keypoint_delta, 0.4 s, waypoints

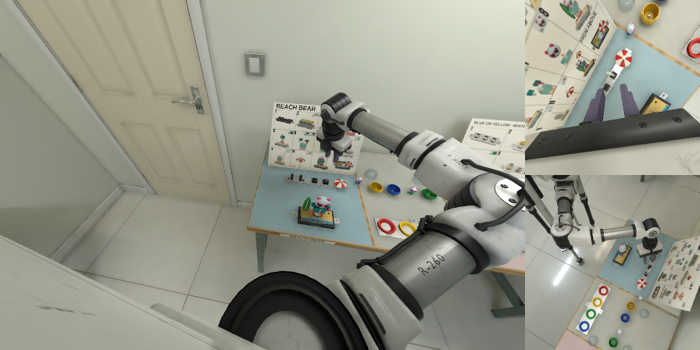R 266 441 510, 27 94 18, 55 0 -83, 28. Base. Head 19 47. Camera 1423, 0 73 68, 100 0 0

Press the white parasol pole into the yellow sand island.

R505510503499500503501500504 B500500500
